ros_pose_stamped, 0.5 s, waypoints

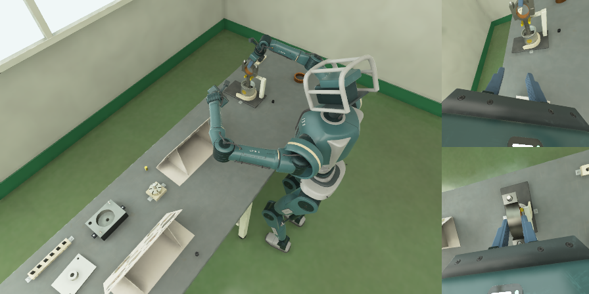R 658 -349 271, 38 1 -93, 0 -100 -1, 26. L 608 22 329, 36 -72 -60, -84 3 -54, 46. Base. Camera -95 922 1409, 36 -46 -81, -79 -61 -1
right_pose: {position: {x: 0.6576, y: -0.3493, z: 0.2712}, orientation: {x: -0.981, y: 0.000, z: -0.193, w: 0.004}}
right_gripper: {position: 0.0259}
left_pose: {position: {x: 0.6082, y: 0.0223, z: 0.3287}, orientation: {x: 0.539, y: -0.713, z: 0.441, w: 0.081}}
left_gripper: {position: 0.0457}
base: {forward: 0.0000, left: 0.0000, turn_left: 0.000}

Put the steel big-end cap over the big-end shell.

right_pose: {position: {x: 0.6565, y: -0.3491, z: 0.2678}, orientation: {x: -0.981, y: 0.000, z: -0.193, w: 0.005}}
right_gripper: {position: 0.0003}
left_pose: {position: {x: 0.6044, y: 0.0277, z: 0.3312}, orientation: {x: 0.545, y: -0.707, z: 0.442, w: 0.089}}
base: {forward: -0.0002, left: 0.0001, turn_left: 0.000}
